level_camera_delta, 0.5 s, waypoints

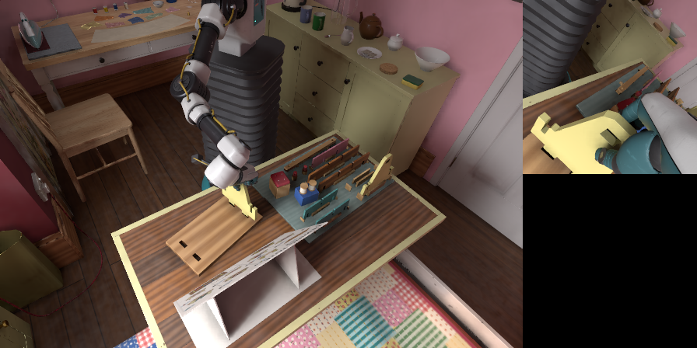R -48 806 675, 0 100 7, 51 -6 86, 5, tips 18 39 125, 20 61 126, 3 58 126, -10 40 66, -22 39 59. Base. Camera 966, 2 74 67, 100 -3 0

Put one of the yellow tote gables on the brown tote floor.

R500504499501497499495t502530486i500484494m501487493l500500500 B500500500
